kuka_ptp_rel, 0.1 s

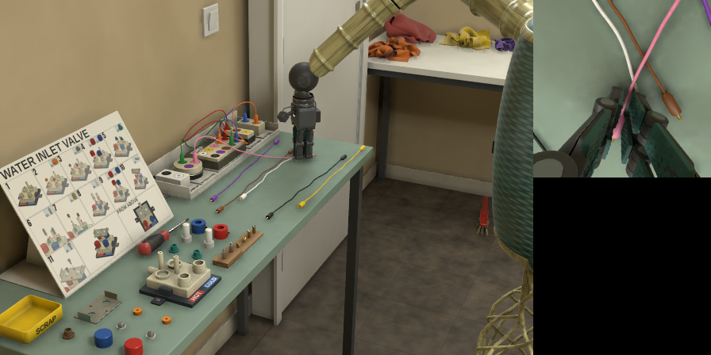R joints 116 37 24 86 123 47 -17, 809 -410 21, 0 0 -100, 64 -77 0, 10. Torso joints 687. Base. Camera -23 1583 906, 39 -82 -41, -90 -43 0

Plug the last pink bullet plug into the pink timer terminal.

PTP_REL {A1 0.49, A2 0.10, A3 0.00, A4 0.15, A5 0.10, A6 0.36, A7 0.18}
GRIP(0.0)
